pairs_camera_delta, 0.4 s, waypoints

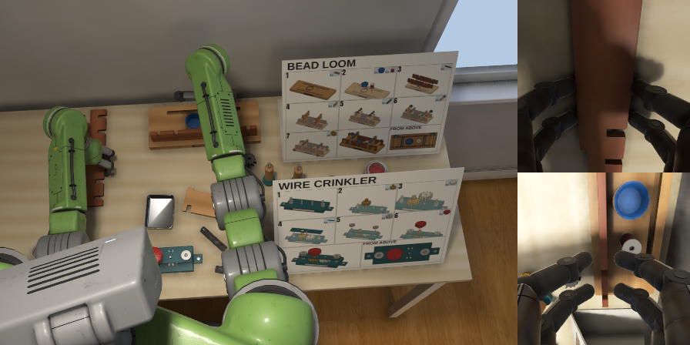R -104 -136 1502, 2 36 93, -7 -93 36, 20, tips 19 -18 146, 18 18 146, -18 17 146, -18 -18 146. L -435 -13 1573, 0 37 93, 100 -5 3, 51, tips 18 33 146, 18 -34 146, -18 -34 146, -18 34 146. Base. Camera 1469, 0 -37 -93

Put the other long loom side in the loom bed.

R: position x=+4 y=+5 z=-2 grip=+4 thumb thumb_x=+0 thumb_y=-4 thumb_z=+0 index index_x=+0 index_y=+4 index_z=+0 middle middle_x=+0 middle_y=+4 middle_z=+0 ring ring_x=+0 ring_y=-4 ring_z=+0 | L: position x=+0 y=+1 z=-1 rotation rx=-0.1 ry=+0.2 rz=-0.1 grip=-19 thumb thumb_x=+0 thumb_y=-20 thumb_z=-5 index index_x=+0 index_y=+28 index_z=-8 middle middle_x=+0 middle_y=+27 middle_z=-7 ring ring_x=+0 ring_y=-26 ring_z=-6 | base forward=+0 left=+0 turn_left=+0.0
